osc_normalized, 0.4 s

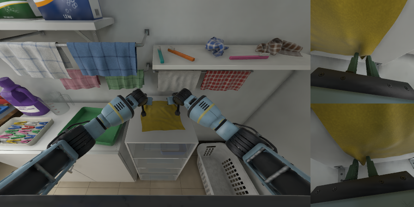R 705 -118 897, 65 13 -75, -21 98 0, 23. L 696 66 897, 65 -9 -76, 14 99 0, 22. Base. Head 0 43. Camera 150 0 1398, 73 0 -68, 0 -100 0

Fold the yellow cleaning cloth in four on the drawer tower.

[-0.005, 0.026, -0.006, -0.002, 0.005, 0.002, 0.77, -0.002, -0.027, 0.000, 0.000, 0.005, -0.001, 0.77, 0.000, 0.000, 0.000, 0.000, 0.000]
